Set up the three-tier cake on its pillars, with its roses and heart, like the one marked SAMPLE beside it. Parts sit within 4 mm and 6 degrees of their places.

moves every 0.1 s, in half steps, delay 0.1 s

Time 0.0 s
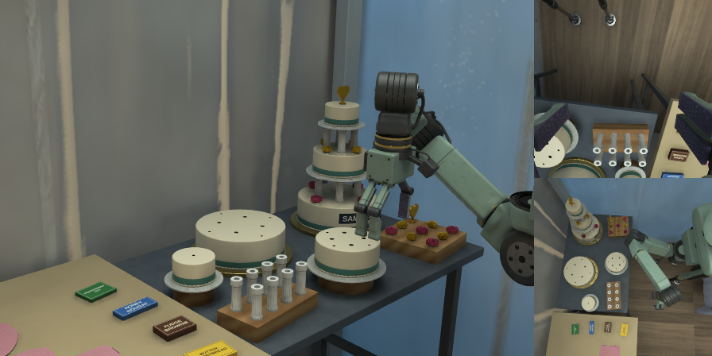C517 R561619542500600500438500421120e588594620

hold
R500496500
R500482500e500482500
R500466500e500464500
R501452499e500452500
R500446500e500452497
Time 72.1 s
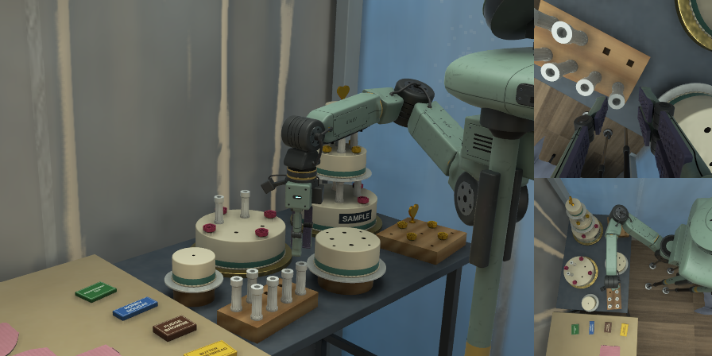C517 R527653596500600500523500597038e591585658

hold
hold
hold
hold
R499516501501500501500
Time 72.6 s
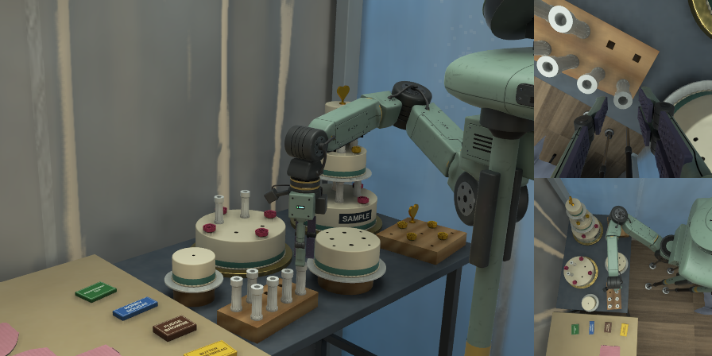C517 R527656595500600500523500597038e591586659

R497532500e495518507
R499538499
R499532499
R500520500
hold
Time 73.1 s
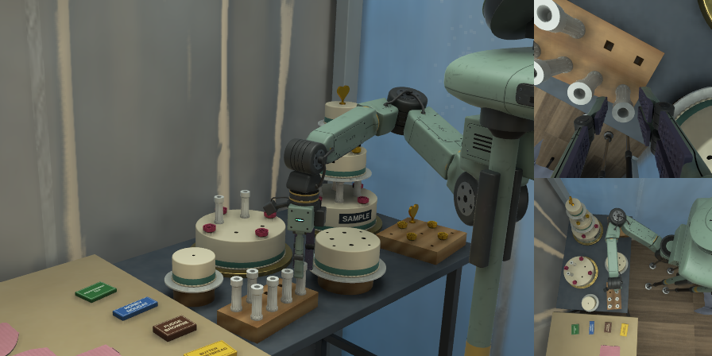C517 R527663595500600500523500597038e589590659

hold
hold
R500500500500500500484
hold
hold
hold
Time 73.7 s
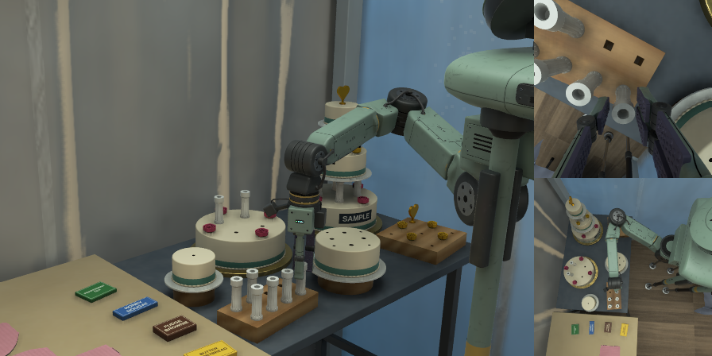C517 R527663595500600500523500597023e589590659

hold
hold
R500488500
R500468500
R498450504
R497438508
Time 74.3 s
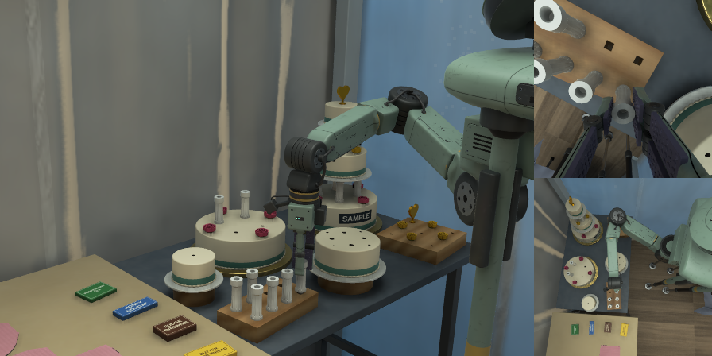C517 R527659595500600500523500597023e590587659

R491436529
R481442560
R473450586
R470458600
R468464602
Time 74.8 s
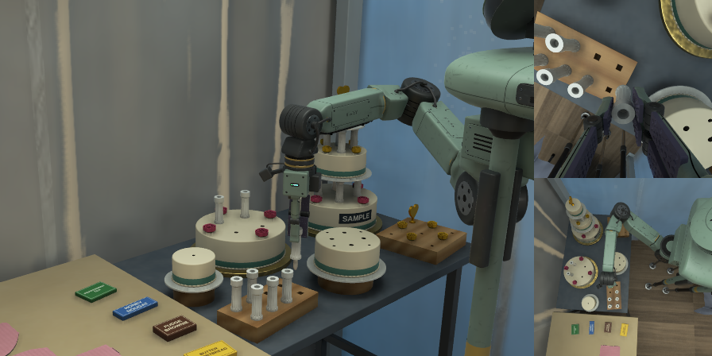C517 R522644609500600500523500597023e598584660

R468468605
R468472605
R466474609
R466478609e496514504
R466484606
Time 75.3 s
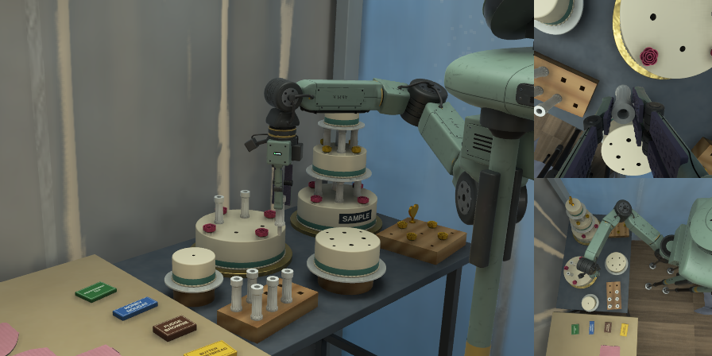C517 R514636637500600500523500597023e600586661

R466496606
R468512599501500501500
R475526577
R482532546
R492528521
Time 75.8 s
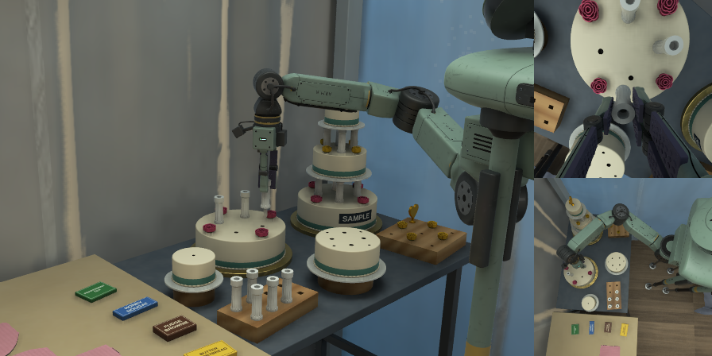C517 R506638661500600499523501597023e595591662

hold
hold
R499500499
hold
hold
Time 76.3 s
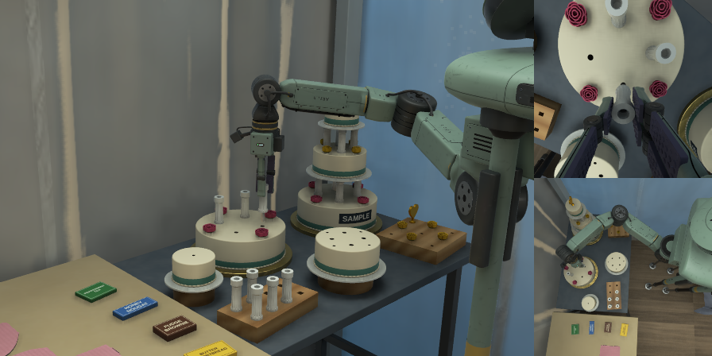C517 R505641662499600500523500597023e595591662

hold
R500506500
R500512500
R500520500
R501522499
R501528499
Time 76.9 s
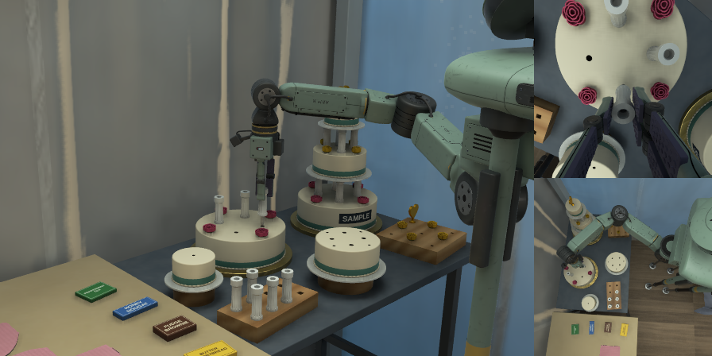C517 R505644662499600500523500597023e596593662

R500530500
R499530501
R500524500
R500514500
hold
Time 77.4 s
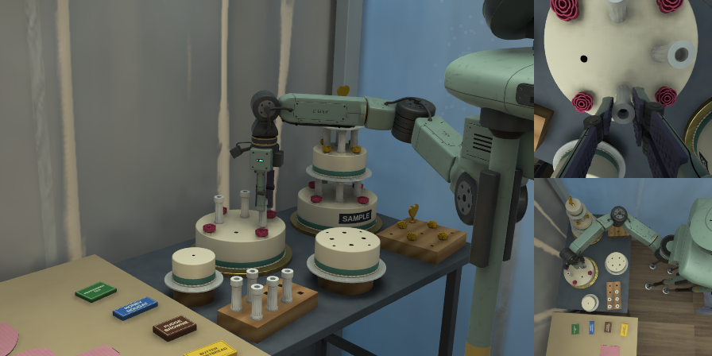C517 R505651662499600500523500597023e596596663

R500500500
hold
R500500500500500500515
hold
hold
hold
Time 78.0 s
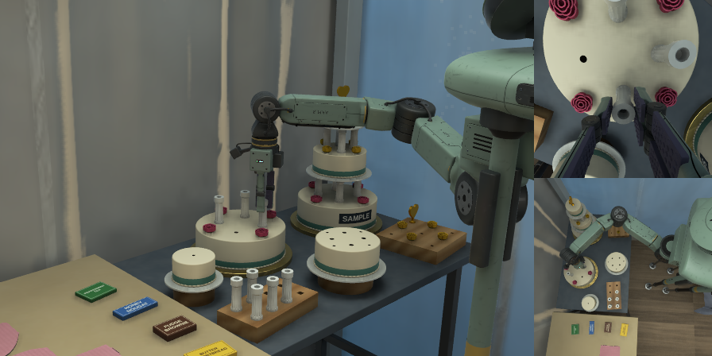C517 R505651662499600500523500597033e596596663

hold
hold
R500496500
R500480500
R501462499
R500446492
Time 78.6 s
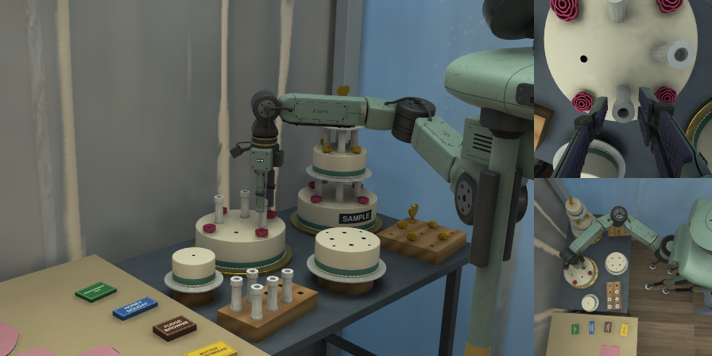C517 R505648662499600500523500597038e596594663

R499442482
R494452452
R494468422
R492484399500498497500
R492498393
